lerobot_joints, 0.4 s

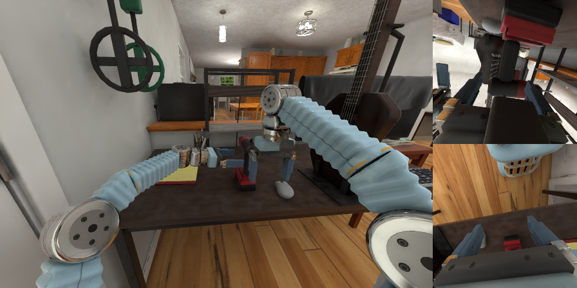R joints -21 12 4 61 -21 114 18, 425 -203 184, 0 0 -100, 0 100 0, 94. L joints -14 38 15 67 55 52 92, 602 -141 164, 13 -98 -14, 99 13 0, 94. Torso joints 235. Camera 65 -9 429, 93 -9 -35, -9 -100 0
{"right_j1.pos": -21.4, "right_j2.pos": 11.8, "right_j3.pos": 4.3, "right_j4.pos": 61.4, "right_j5.pos": -20.8, "right_j6.pos": 114.3, "right_j7.pos": 18.3, "right_grip.pos": 100, "left_j1.pos": -14.0, "left_j2.pos": 37.7, "left_j3.pos": 15.0, "left_j4.pos": 66.5, "left_j5.pos": 55.4, "left_j6.pos": 51.7, "left_j7.pos": 92.1, "left_grip.pos": 100, "t1.pos": 234.5}

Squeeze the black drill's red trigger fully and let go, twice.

{"right_j1.pos": -21.5, "right_j2.pos": 11.7, "right_j3.pos": 4.3, "right_j4.pos": 61.5, "right_j5.pos": -20.8, "right_j6.pos": 114.3, "right_j7.pos": 18.3, "right_grip.pos": 100, "left_j1.pos": -19.2, "left_j2.pos": 52.7, "left_j3.pos": 13.4, "left_j4.pos": 43.1, "left_j5.pos": 50.2, "left_j6.pos": 62.3, "left_j7.pos": 99.6, "left_grip.pos": 89, "t1.pos": 234.5}
